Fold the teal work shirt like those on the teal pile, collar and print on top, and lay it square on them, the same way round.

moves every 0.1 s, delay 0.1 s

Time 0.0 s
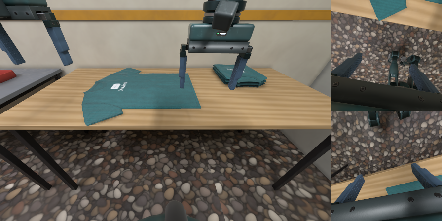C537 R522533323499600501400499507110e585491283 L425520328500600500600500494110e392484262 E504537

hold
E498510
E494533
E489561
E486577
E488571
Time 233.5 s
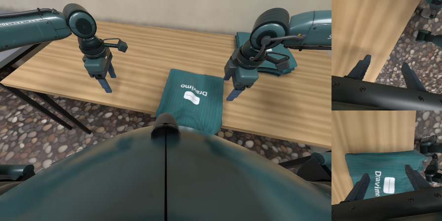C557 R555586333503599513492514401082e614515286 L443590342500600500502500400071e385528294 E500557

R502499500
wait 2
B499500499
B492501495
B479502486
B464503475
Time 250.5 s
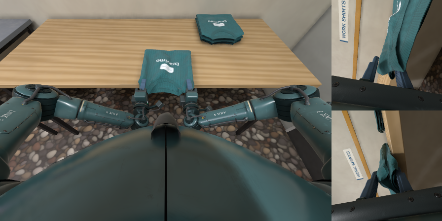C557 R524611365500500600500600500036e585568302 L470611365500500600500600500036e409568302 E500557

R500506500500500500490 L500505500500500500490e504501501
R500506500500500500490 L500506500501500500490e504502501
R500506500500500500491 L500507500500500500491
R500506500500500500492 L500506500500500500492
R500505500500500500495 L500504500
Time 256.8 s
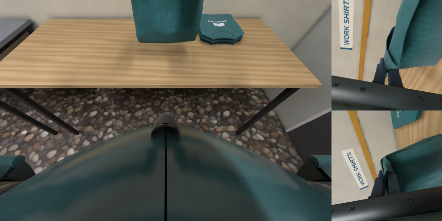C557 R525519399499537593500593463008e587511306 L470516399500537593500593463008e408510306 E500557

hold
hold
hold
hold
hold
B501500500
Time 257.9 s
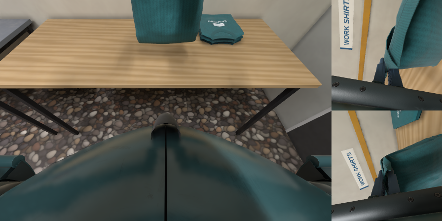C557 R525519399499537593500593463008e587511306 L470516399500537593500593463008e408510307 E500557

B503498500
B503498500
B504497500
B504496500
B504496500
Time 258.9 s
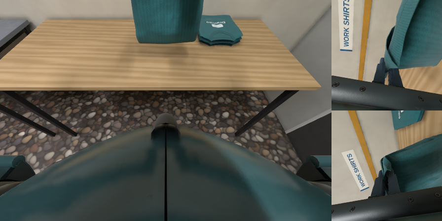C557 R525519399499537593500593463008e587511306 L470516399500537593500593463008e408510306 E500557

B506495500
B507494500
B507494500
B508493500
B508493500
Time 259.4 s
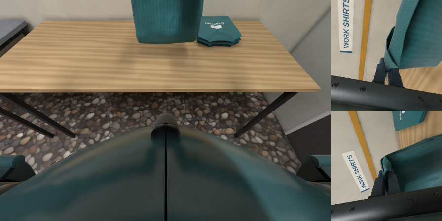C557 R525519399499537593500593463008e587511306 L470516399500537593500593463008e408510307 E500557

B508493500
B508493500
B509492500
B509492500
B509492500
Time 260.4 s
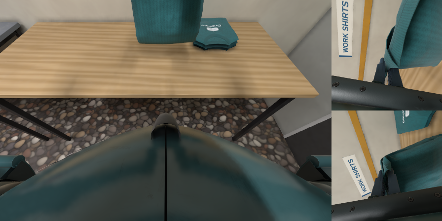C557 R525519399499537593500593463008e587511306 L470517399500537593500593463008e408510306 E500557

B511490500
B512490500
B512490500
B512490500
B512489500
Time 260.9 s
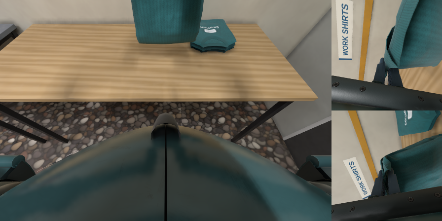C557 R525519399499537593500593463008e586511306 L470516399500537593500593463008e408510307 E500557

B512489500
B512489500
B512489500
B513489500
B513489500
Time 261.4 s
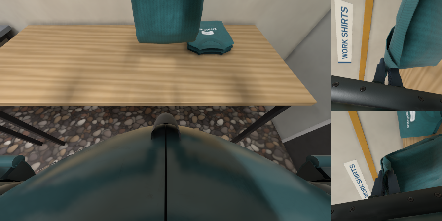C557 R525519399499537593500593463008e587511306 L470516399500537593500593463008e409510307 E500557

B513489500
B513489500
L500499500 B513488500
B514488500
B514488500
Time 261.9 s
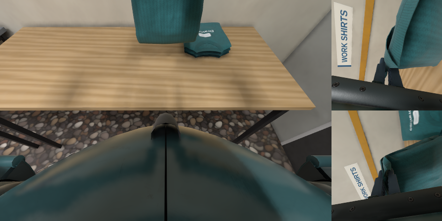C557 R525519399499537593500593463008e587511306 L470516399500537593500593463008e409510307 E500557

B514488500
B513488500
B514488500
B514488500
B514488500
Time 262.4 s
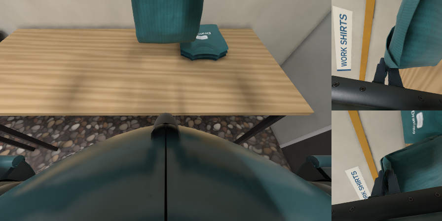C557 R525519399499537593500593463008e586511307 L470516399500537593500593463008e408510307 E500557

B514488500
B514488500
B514488500
B514488500
B514488500
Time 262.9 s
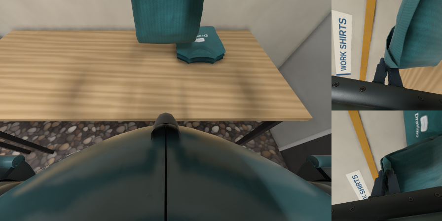C557 R525519399499537593500593463008e587511306 L470516399500537593500593463008e409510306 E500557

B514488500
B514488500
B514488500
B514487500
B514488500
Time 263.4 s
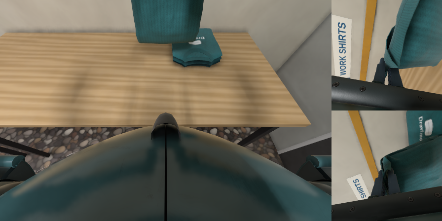C557 R525519399499537593500593463008e587511307 L470516399500537593500593463008e409510307 E500557

B514488500
B513488500
B513488500
B513488500
B514489500
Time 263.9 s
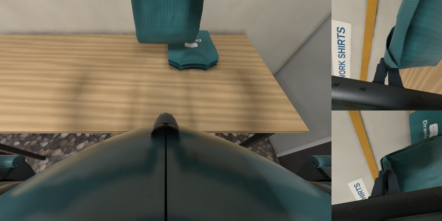C557 R525519399499537593500593463008e587511306 L470516399500537593500593463008e408510307 E500557

B513489500
B513489500
B513488500
B513489500
B513489500
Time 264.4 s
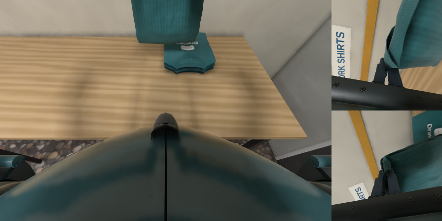C557 R525519399499537593500593463008e587511307 L470516399500537593500593463008e409510307 E500557

B512489500
B512489500
B512490500
B512490500
B511490500
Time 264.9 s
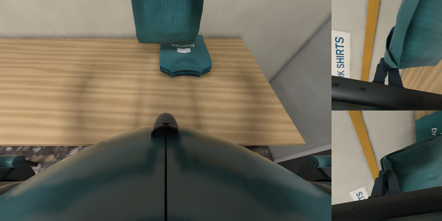C557 R525519399499537593500593463008e586511306 L470516399500537593500593463008e408510307 E500557

B511490500
B511490500
B511491500
B511491500
B510491500
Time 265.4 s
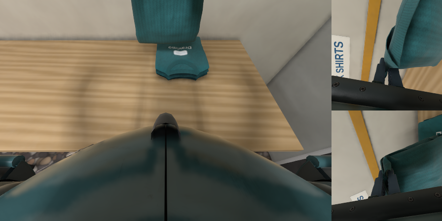C557 R525519399499537593500593463008e587511306 L470516399500537593500593463008e408510306 E500557

B510491500
B510492500
B510492500
B509492500
B508492500
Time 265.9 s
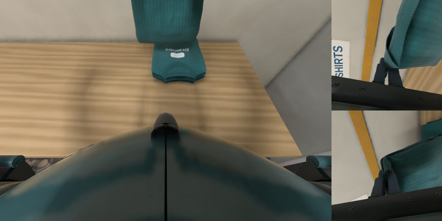C557 R525519399499537593500593463008e587511306 L470516399500537593500593463008e409510306 E500557

B508493500
B508493500
B508493500
B508493500
B507494500
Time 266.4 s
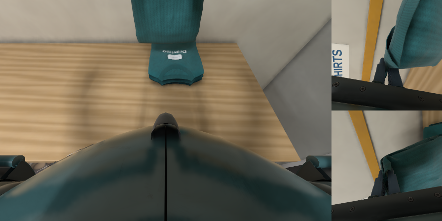C557 R525519399499537593500593463008e587511306 L470516399500537593500593463008e409510306 E500557

B506494500
B506495500
B506495500
B506495500
B505495500
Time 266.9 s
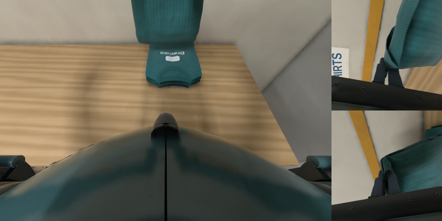C557 R525519399499537593500593463008e586511306 L470516399500537593500593463008e408510307 E500557

B505496500
B505496500
B504496500
B504497500
B503497500
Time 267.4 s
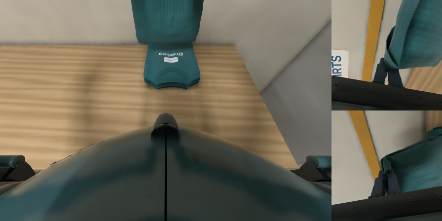C557 R525519399499537593500593463008e587511306 L470516399500537593500593463008e409510306 E500557

B503498500
B502498500
B502498500
B502498500
hold
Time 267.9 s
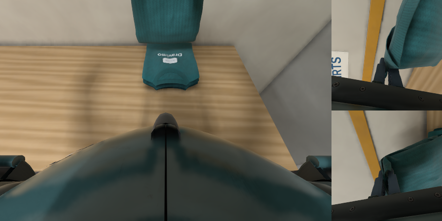C557 R525519399499537593500593463008e587511306 L470516399500537593500593463008e409510307 E500557

hold
hold
hold
hold
hold
hold
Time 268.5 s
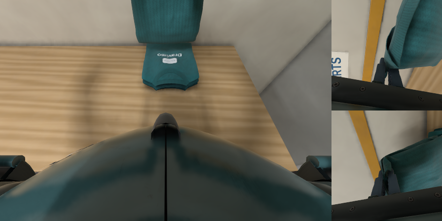C557 R525519399499537593500593463008e587511306 L470516399500537593500593463008e409510306 E500557

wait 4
R501500504501500500500 L501500504501500500500
R502501509502500500500 L502501509502500500500
R503503514503500500500 L503502514504500500500
R503503517504500500500 L503502517505500500500
R503503518505500500500 L503503518505500500500
R503503518505500500500 L503503518505500500500
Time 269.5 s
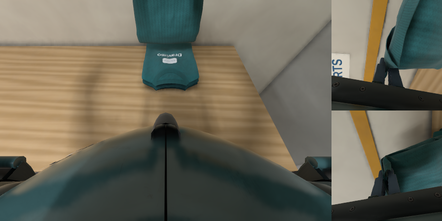C557 R526520405499533594500594467008e585513308 L471517405500533595500595467008e411512308 E500557

R503505518505500500500 L503504518505500500500
R503505517505500500500 L503505517505500500500
R503505517505501500500 L503505517505500500500
R503505517505501500500 L503505517506500500500
R502506516505500499500 L502504516506500500500
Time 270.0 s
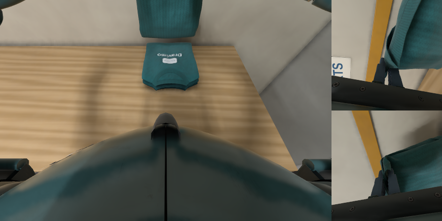C557 R527522414500524597499597476008e583517310 L472519414500524597500597476008e416516311 E500557

R502506516505500499500 L502505516505500500500
R502506516505500500500 L502505515505500500500
R501507515505500500500 L502506515505500500500
R501507515505500500500e491506504 L501507515505501500500
R502507515505500500500 L501507515504500500500
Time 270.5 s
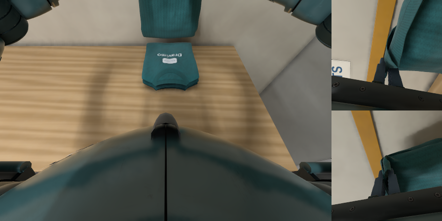C557 R528525422500516599500599484008e578522312 L473522422500516599500599484008e422520314 E500557

R501508514505500500500 L501508515504500500500
R502510514504500500500 L502508514504500500500e513506503
R501510514504500500500 L501510514504500500500
R501510514504500500500 L501510514505500500500
R501511513504500500500 L501511514504500500500
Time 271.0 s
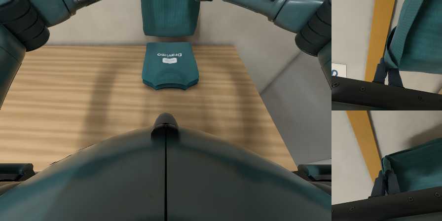C557 R529530430500509600500600491008e573526315 L474527430500509600500600491008e428524316 E500557

R501512513505500500500 L501511513504500500500
R501511511504500500500 L501509511504500500500
R500509510503500500500 L500509509503500500500
R500506507503500500500 L500506507503500500500
R500505504 L500505505
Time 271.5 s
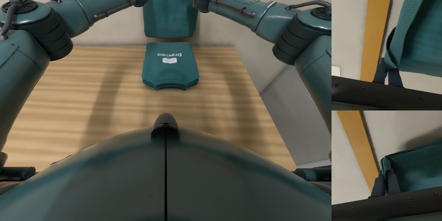C557 R529536437500502600500600498008e566533316 L474532437500502600500600498008e436530317 E500557

R500503502
hold
R500499500501500500500
hold
hold
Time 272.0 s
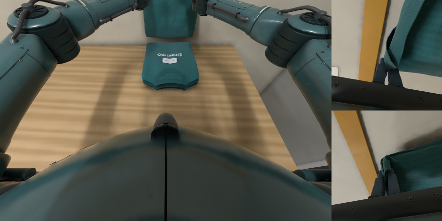C557 R529537438500501600500600499008e564534317 L474534438500501600500600499008e438532317 E500557

hold
hold
R500499499 L500499499
hold
L500499499
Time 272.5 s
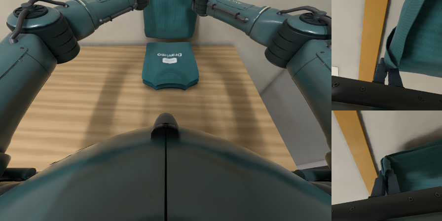C557 R529537438500501600500600499008e565534316 L474534438500501600500600499008e438532317 E500557

hold
hold
hold
hold
hold
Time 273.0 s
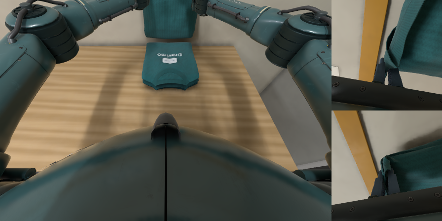C557 R529537438500500600500600500008e565534316 L474533438500501600500600499008e438532317 E500557

hold
R500505499 L500505500
R500510498 L500511499
R501516497 L500517497
R501517495 L499518495
R500515489499501500500 L499517489499500499500
R499512484498501500500 L500514483498500499500
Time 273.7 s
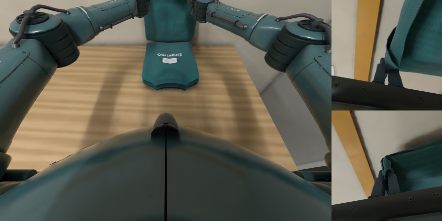C557 R530543436500500600500600500008e566538316 L474539437500501600500600499008e436535317 E500557

R500511480497500500500e521498496 L500512479497500500500
R500512479497500500500 L500512478496500500500e476498496
R501511481496500500500 L499513479496500500500e479497496
R500512482496500500500 L499514480496500500500
R500512482497500500500 L500514481496500500500
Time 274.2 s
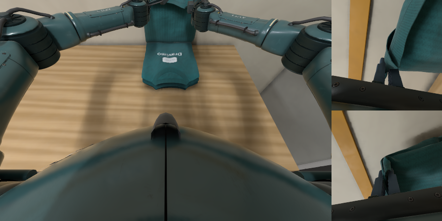C557 R529550426501507600500600493008e577537313 L474547425500507600500600493008e423536315 E500557

R500516482496500500500 L500516482496500500500
R500514482496500500500 L500514482496500500500
R500513483496500500500 L500514482497500500500
R500512485497500500500 L500513484497500500500
R500511487497500500500 L500512487497500500500
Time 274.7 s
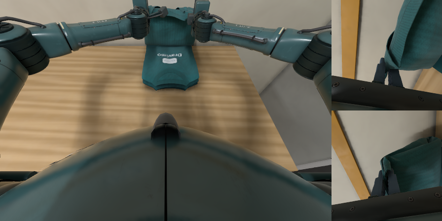C557 R529556418500513599500599487008e583539312 L474554417500513599500599487008e417538314 E500557

R500509490 L499509490
R500507493499500500500 L500506493498500500500
R500504496499500500500 L500503496
hold
R500499500 L500500500
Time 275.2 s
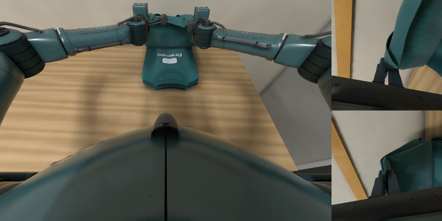C557 R529561413500517599500599483008e585540310 L474558412500517599500599483008e414539313 E500557

hold
hold
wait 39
R500502496499500500500 L500502495
R500505491498500500500 L500505490498500500500
R500509486498500500500 L499509485497500500500
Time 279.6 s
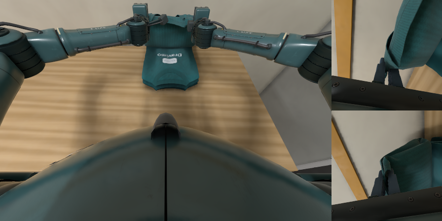C557 R529561412500517598500598483008e586540310 L474559411500517599500599483008e414539312 E500557

R500511483497500500500 L499511483497500501500e492500497
R500512481496500500500 L500513481497500501500e492499497
R501511481496500500500 L500512481497499500500
R500512482497500500500 L500513481496499500500
R500512482497500500500 L500513481496500500500
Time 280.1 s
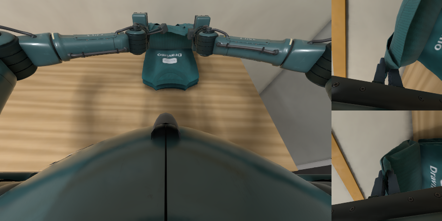C557 R529566404500523597500597477008e590541308 L474564403500522598500598478008e410539311 E500557

R500513482496500500500 L499513481496500500500
R500513482496500500500 L500514481496500500500
R501513482496500500500e505500497 L500514482496500500500
R500514482496500500500 L500514482496500500500
R500513482496500500500 L499514482496500500500
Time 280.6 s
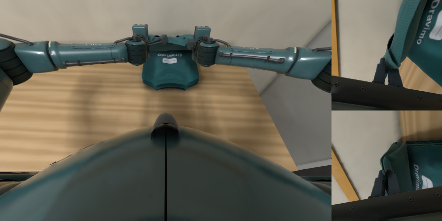C557 R529573393500529596500596471008e594543305 L474572392500529596500596471008e406542309 E500557

R500514482495500500500 L500515482496500500500
R500513484496500500500 L500513484497500500500
R500511487497500500500 L500511487497500500500
R500508490497500500500 L500509491
R500506493 L500507493498500500500
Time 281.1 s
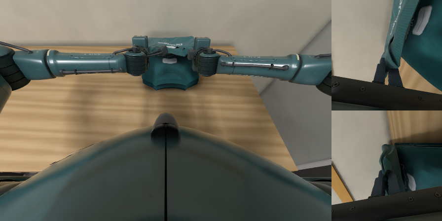C557 R529580386500535594500594465008e596545304 L474578384500535594500594465008e405544308 E500557

L500503496e499497500
hold
hold
hold
hold
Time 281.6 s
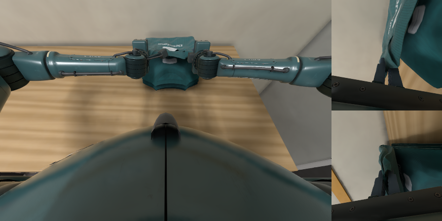C557 R529581384500536593500593464008e597546303 L474580383500536593500593464008e404544308 E500557

L500500500
hold
L500501500
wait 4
R500502496499500500500 L500502497
R500504493498500500500 L500504493499500500500
R501507490 L500507490498500500500
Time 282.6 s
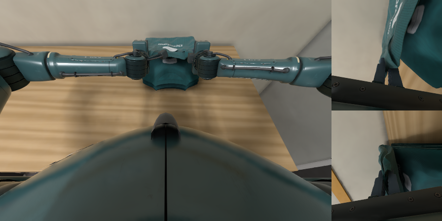C557 R529582383500537593500593463008e597546303 L474581382500536593500593464008e404544308 E500557

R500509488497501500500 L500509489497500500500
R500510488497500500500 L499511489497500500500
R500510490497500500500 L499511489497500500500
R500511491497500499500 L500512491
R500512491497500500500e500500500 L500513492498500500500
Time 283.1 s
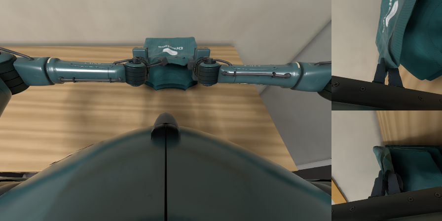C557 R529586378500540591500591460008e598547302 L474586376500541591500591459008e403546307 E500557

R500514492497500500500 L500514492497500500500
R500514493497500500500 L500513493497499500500
R500513494497500500500 L500513494
R500511496 L500512496498500500500
R500508497498500500500 L500509497
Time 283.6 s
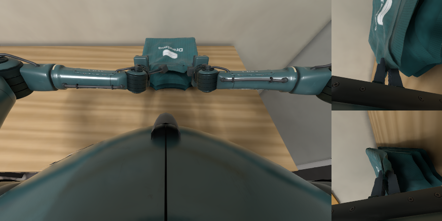C557 R529593374500545590500590455008e598549302 L474592373499544590500590456008e403550306 E500557

R500506498 L500506498
L500504499
hold
R500500500
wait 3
R500501500
hold
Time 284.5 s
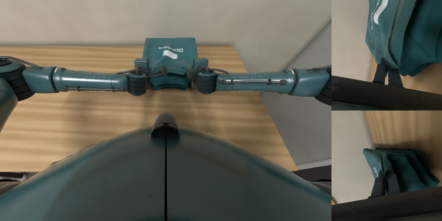C557 R529595374500546589500589454008e598550302 L474595372500545589500589455008e404551306 E500557

hold
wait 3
R500503499 L500503499499500500500
R500506498 L499506499e502499501
R500509498 L499509498
R500510498 L500510498
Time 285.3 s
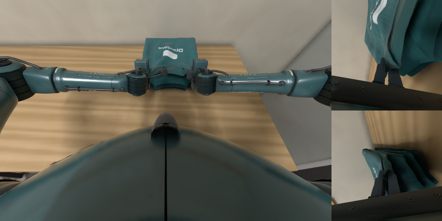C557 R529596374500546589500589454008e598551301 L474596372500546589500589454008e404551306 E500557

R500510498 L500512497
R500509498 L500510498
R500507498 L500508499
R500505499 L500505499
R500503499 L500503499
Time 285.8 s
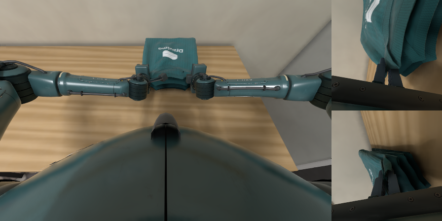C557 R529601373500545589500589455008e597553301 L474601371500545589500589455008e404553305 E500557

hold
hold
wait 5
R500499501500500500510 L500498501
R500497502500500500513 L500497502500500500513
R500496503 L500496503
